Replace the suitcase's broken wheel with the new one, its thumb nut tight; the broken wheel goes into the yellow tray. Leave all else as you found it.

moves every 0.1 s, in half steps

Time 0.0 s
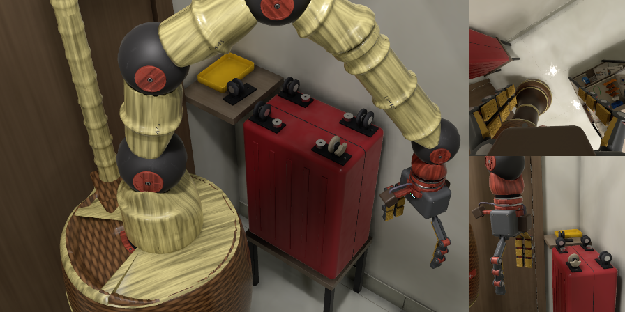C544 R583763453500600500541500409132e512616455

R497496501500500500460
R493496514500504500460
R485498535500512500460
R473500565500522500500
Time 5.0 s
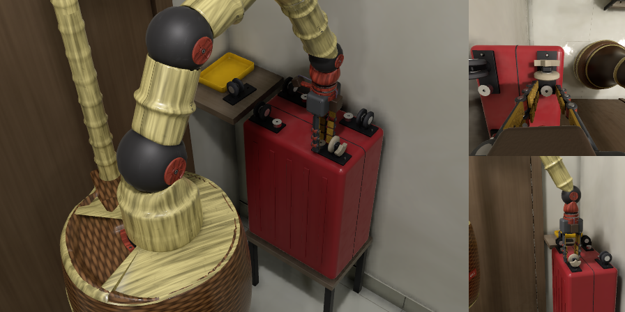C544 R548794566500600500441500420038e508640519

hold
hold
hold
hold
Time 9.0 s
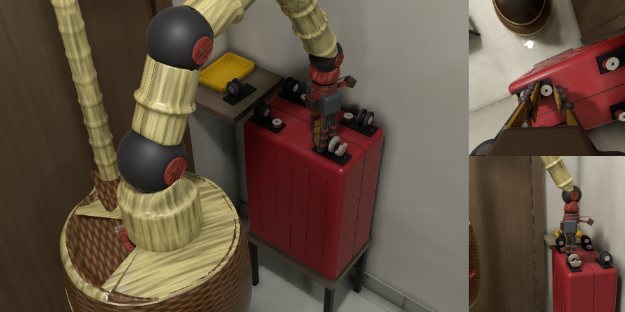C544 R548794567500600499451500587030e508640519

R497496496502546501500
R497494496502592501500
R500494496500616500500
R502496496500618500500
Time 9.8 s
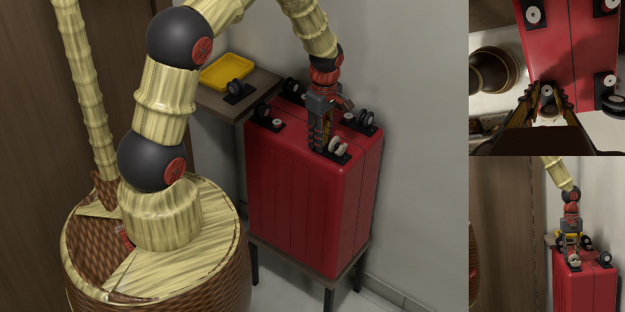C544 R548794567500600500579500561030e508640519

R499496497500620500500
R499496497500620500500
R499496497500620500500
R499496497500620500500
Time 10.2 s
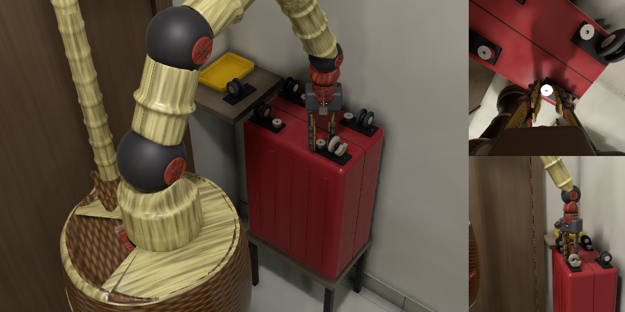C544 R548794566500600500598500483030e508640519

R499496497500620500500
R499496497500620500500
R499496497502620501500
R499496497502618501500
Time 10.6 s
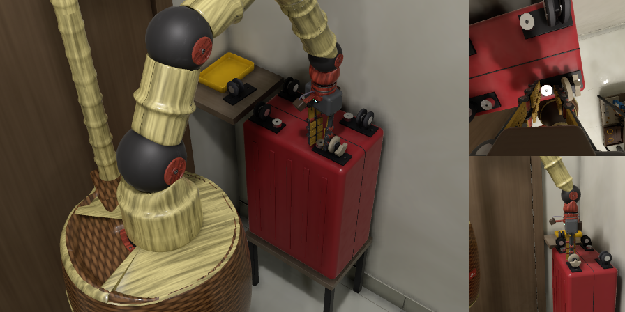C544 R548794566500600500553500415030e508640519

R499496497500618500500
R499496497499620502500
R499498497500620500500
R499498497500620500500
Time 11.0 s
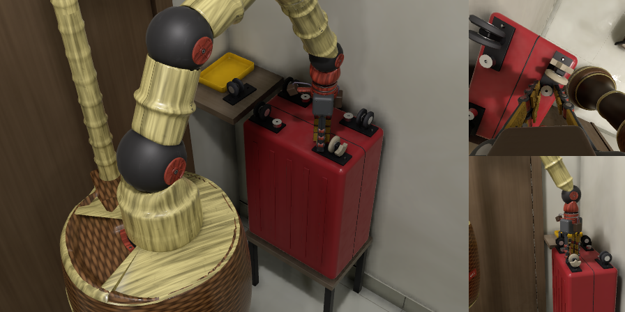C544 R548794566500600500484500401030e508640519

R497496496500618500500
R498494499500620500500
R496496498500620500500
R498496499500620500500
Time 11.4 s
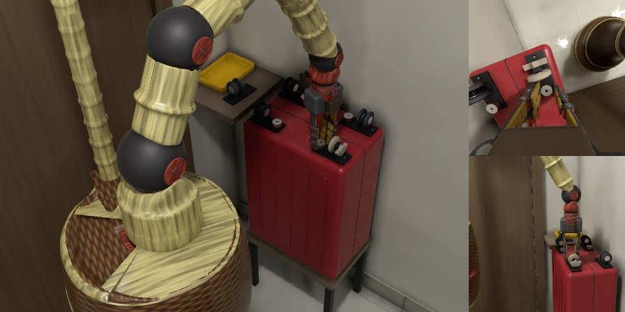C544 R548794566500600499416500445030e508640519

R496498498500618500500
R498496499501614498469
R498496499501590498500
R499496497500562500500
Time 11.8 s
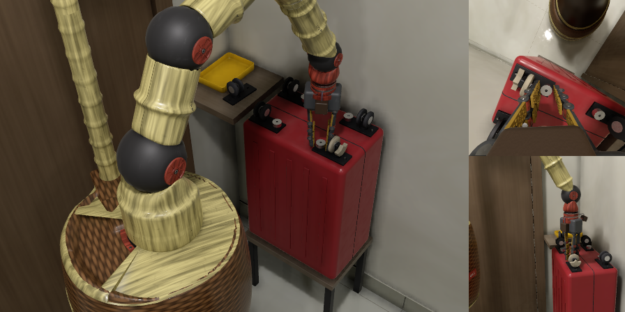C544 R548794567500600500403500522030e507640519

R499496497500532500500
R502496496500504500500
R501496498502456501500
R499496497502410501500
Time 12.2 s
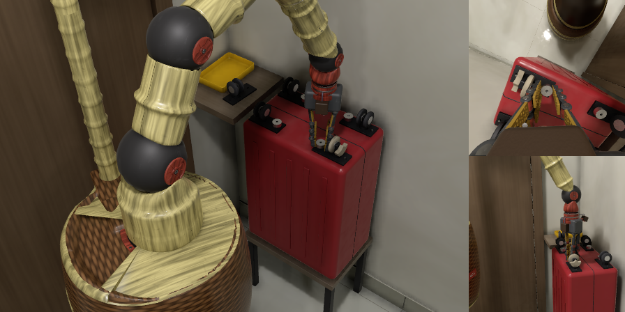C544 R548794566500600499402500521024e508640519

R499496497500386500500
R499496497500380500500
R499496497500380500500
R499496497502380501500
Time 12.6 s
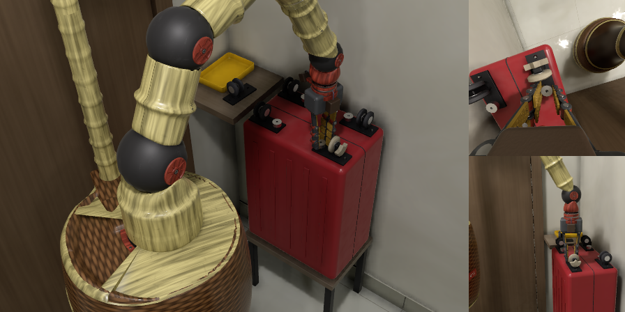C544 R548794566500600499424500435023e508640519

R497496496502380501500
R497496496500380500500
R497496496500380500500
R497496496500380500500
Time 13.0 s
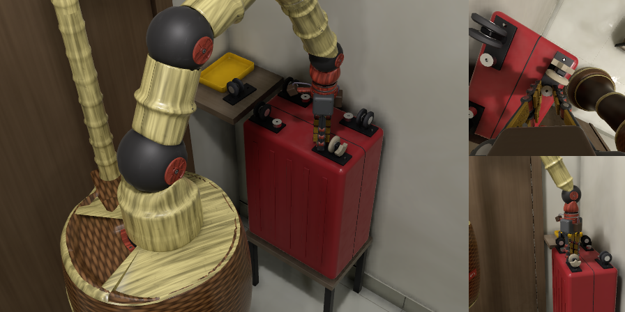C544 R549794567500600500496500400023e508640519

R497496496500382500500
R498496495500380500500
R498496495500380500500
R498496495500380500500
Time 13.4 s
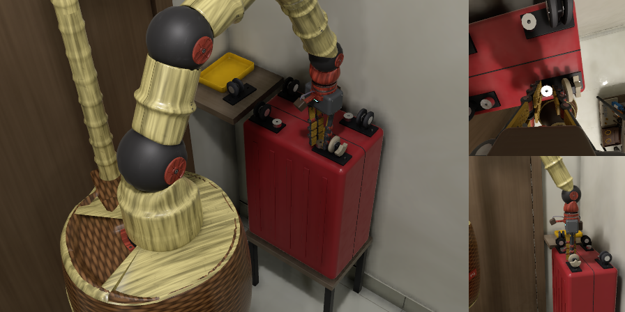C544 R549794567500600500571500430023e508640519

R498496495500382500500
R498496495500380500500
R498496495500380500500
R498494495500380500500
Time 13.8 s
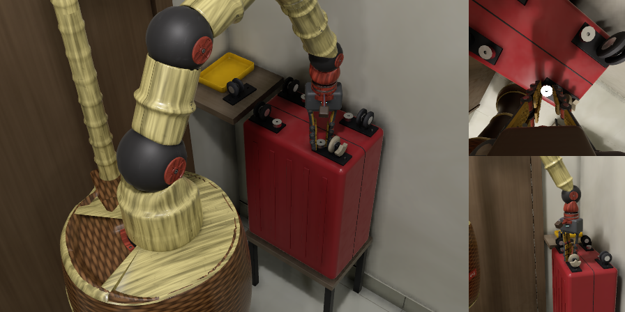C544 R548794567500600500600500495023e508640519

R500494496500380500500
R500494496500380500500
R500494496500380500500
R500494496500380500500
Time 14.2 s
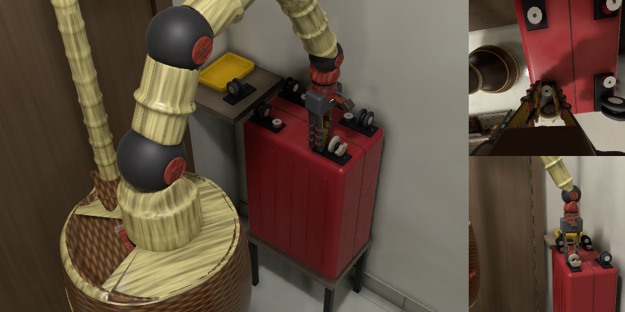C544 R548794567500600500564500577023e508640519

R500494496500380500500
R500494496500382500500
R500494496501382498500
R500494496501384498510
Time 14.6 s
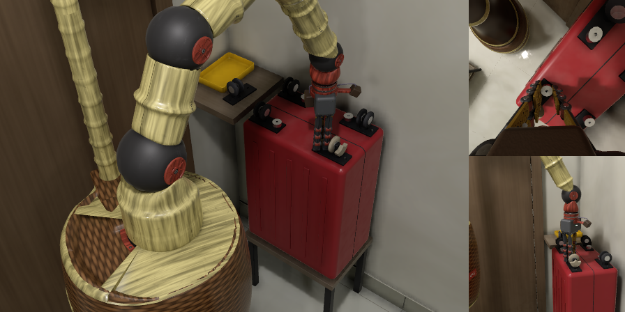C544 R548794567500600500487500599023e508640519

R499494497501408498507
R499494497500438500500
R498494499500468500500
hold
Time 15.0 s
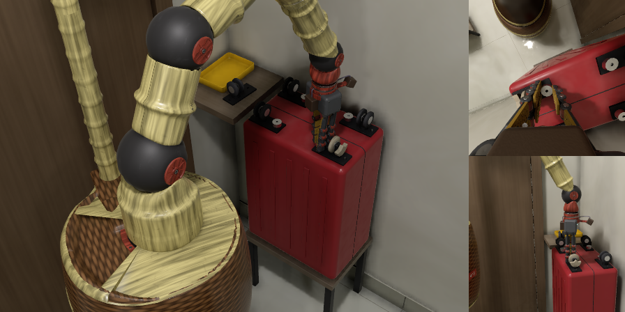C544 R548794567500600500450500587023e508640519

hold
hold
hold
R499496497
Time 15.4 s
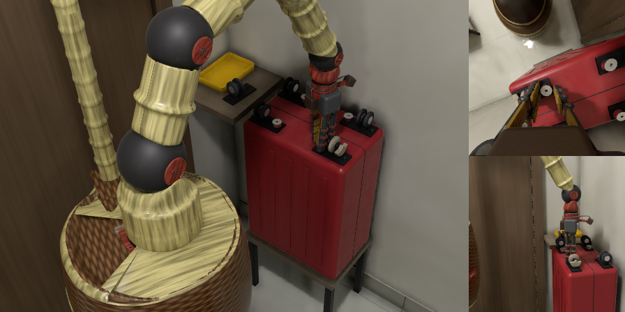C544 R548793567500600500450500587031e508640519

hold
hold
R501498498500546500500
R501500498500592500500
R502498496500618500500
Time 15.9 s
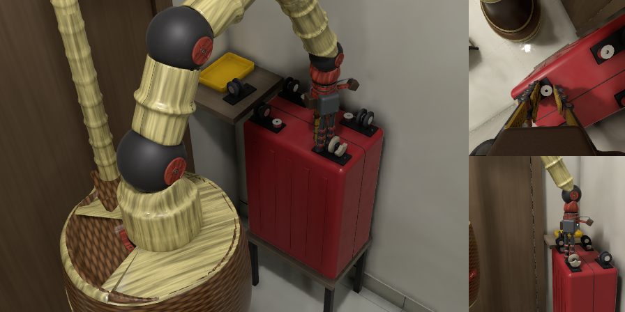C544 R548794567500600500478500597030e508640519

R502498496500620500500
R502496496500620500500
R499496497500620500500
R499496497500620500500
